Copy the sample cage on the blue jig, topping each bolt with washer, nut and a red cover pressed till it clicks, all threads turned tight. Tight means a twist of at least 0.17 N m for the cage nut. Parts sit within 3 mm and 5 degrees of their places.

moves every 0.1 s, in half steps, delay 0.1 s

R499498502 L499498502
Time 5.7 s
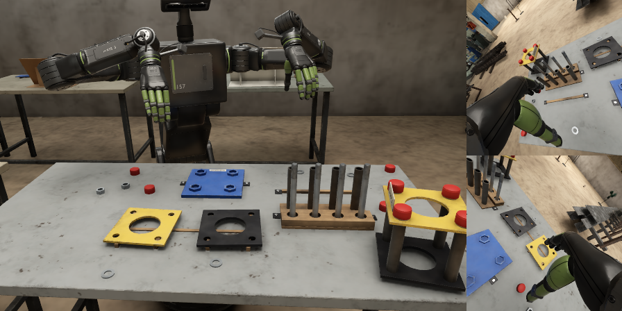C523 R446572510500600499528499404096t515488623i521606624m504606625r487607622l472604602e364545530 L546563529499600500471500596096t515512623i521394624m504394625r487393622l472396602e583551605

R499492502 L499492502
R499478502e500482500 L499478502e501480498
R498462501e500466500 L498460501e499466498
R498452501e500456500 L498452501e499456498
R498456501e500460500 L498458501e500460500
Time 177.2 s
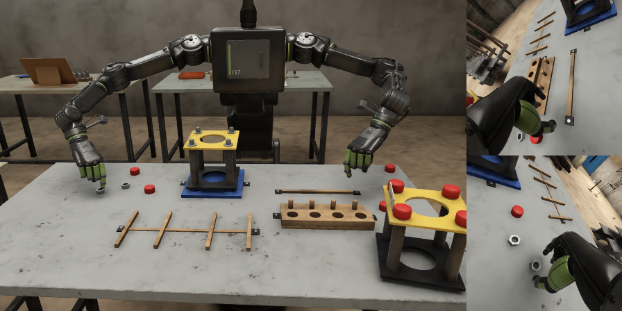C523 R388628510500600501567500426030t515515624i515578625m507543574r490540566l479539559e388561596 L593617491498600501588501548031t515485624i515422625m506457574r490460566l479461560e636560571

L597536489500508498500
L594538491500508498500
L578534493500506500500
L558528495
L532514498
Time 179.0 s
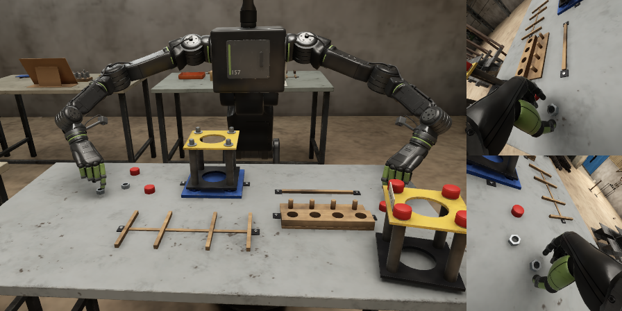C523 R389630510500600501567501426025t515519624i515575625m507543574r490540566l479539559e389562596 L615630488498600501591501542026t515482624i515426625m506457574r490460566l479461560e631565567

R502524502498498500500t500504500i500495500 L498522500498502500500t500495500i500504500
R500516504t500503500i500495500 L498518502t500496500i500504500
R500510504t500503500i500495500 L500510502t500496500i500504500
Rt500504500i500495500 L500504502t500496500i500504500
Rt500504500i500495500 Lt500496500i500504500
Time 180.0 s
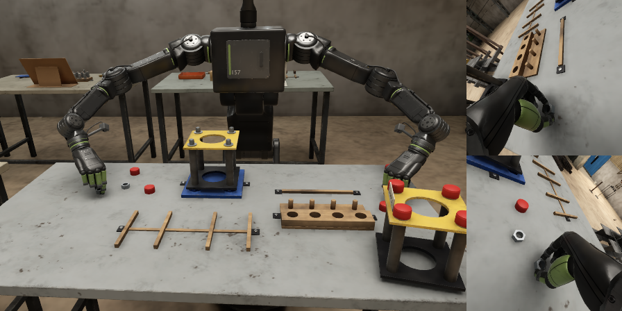C523 R389634510500600500568500427011t515527625i516563626m507543574r490540566l479539559e390564595 L615634488499600500591501542012t515473625i516436626m506457574r490460566l479461560e629567566

Rt501515496i502486495m500500497r500500497l500500497 L498502502500500500500t500495499i500503499
Rt501517495i502484494m500500497 Lt500489497i501509497m500500498r500500498l500499498
Rt502518495i503484494m500500497r500500497l501500497 Lt501482495i502515495m500500497r500500497l500500497
Rm500500497r500500497 Lt501481494i502516495m500500497
Rm500500497l501501498 Lt502481494m500500497r500500497l501500497
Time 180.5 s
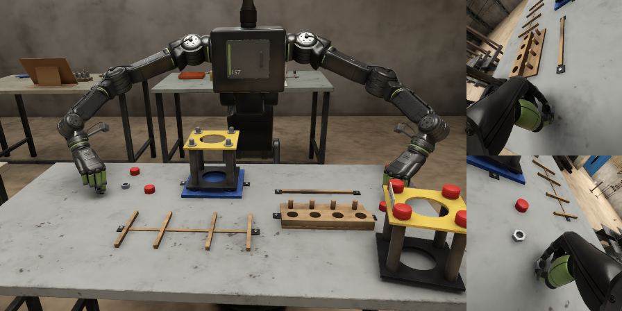C523 R389634510500600500568500427010t515528624i516561625m507544570r490540562l479539556e390564595 L615634488499600500591501542010t515471625i515438625m506456571r490460563l479461557e629567566

Rm500500497r500500497l500500498 Li503516494m500500497r500500497
Lm500500497l501499498
Ri502484495m500500497r500501497l500500498 Lm500500497r500500497l500500498
hold
Rm500500497l500501498 Lm500500497r500499497l500500498
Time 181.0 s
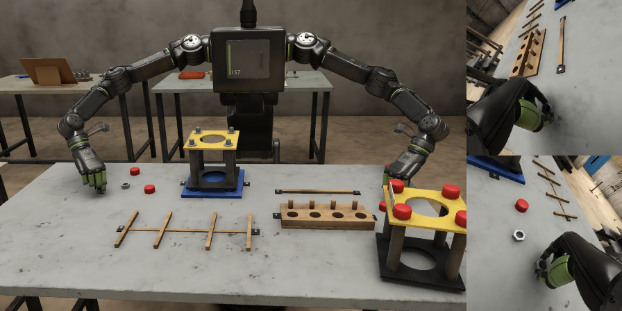C523 R389634511500600500568500427009t515528624i516562625m507544566r491541558l479540553e390564595 L615634488499600500591501542009t515471624i516437625m507456567r490460559l479460554e629567566

Rr499501498
R504488502 L496494502m500500497r500499498l500499498
R512474501500496500500m500501498r500501499l500501499e494484501 L491482505
R530458499500490500500 L473468513
R556444498500482500500r500502499 L447456526500498500500m500499499r499499499l500499499e534472534
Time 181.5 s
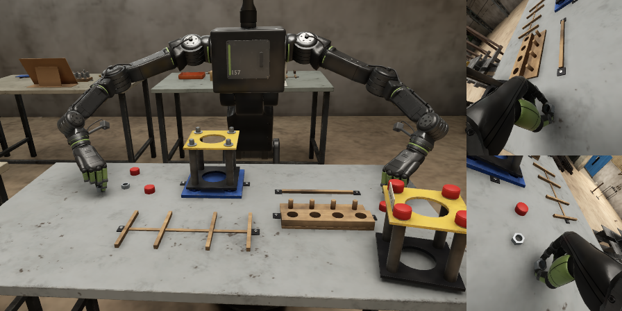C523 R392630510500600500571500429010t515528624i516562625m507545563r490542556l478541551e388561596 L612631489499600500591501542009t515470624i516437625m507456564r490459557l478460552e632565568

R578436497500476500500 L424452537500496500500
R586430496500472500500 L414450540500496502500
R588428494500470500500 L410450541500496502500
R589428490500468500500 L408450539
R587430490500464500500e513484456 L408452539500496502500
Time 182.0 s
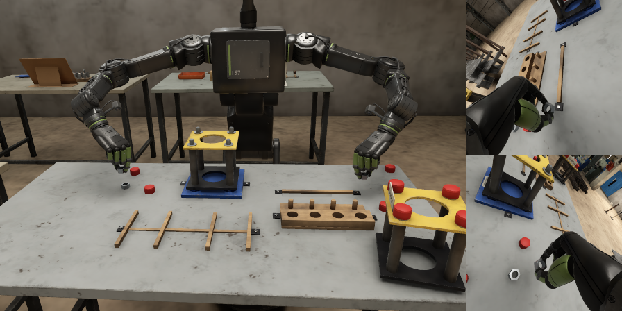C523 R414612509499600500586501450010t515528624i516562625m507545562r490543556l478541551e388557593 L590618499499600500590501544010t515470624i516437625m507455563r490458556l478459551e639558576

R589430490502462498500 L408452539
R592432493502462498500 L406452537500498500500
R594438495500460500500 L406454537500498500500
R598442497500460500500 L404452537500496502500
R600446498500460500500 L405454535e482496468
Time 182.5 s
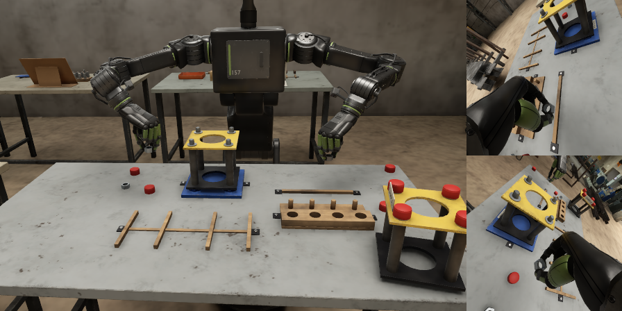C523 R439595507499600500599501484010t515528624i516562625m507545562r490543556l478541551e395554579 L565606508499600500588501547010t515470624i516437625m507455563r490458556l478459551e638557574

R601450500500462498500 L407456535
R603454500500462498500e547484436 L406456537500498500500
R593470501500466500500 L404458537500496500500
R575490501500472500500 L402460538
R547502503500482500500 L402462537500496502500
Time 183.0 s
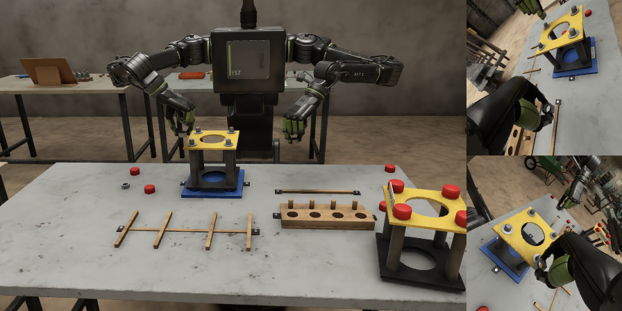C523 R464586507499600500599501517010t515528624i516562625m507545562r490543556l478541551e406551564 L539595517499600500587501549010t515470624i516437625m507455563r490458556l478459551e629557561

R519502504500492500500 L400464538
R502498504500498498500 L400466540500498500500e422496435
L400468540500498500500e418490437
L400470540500496500500
L402476540
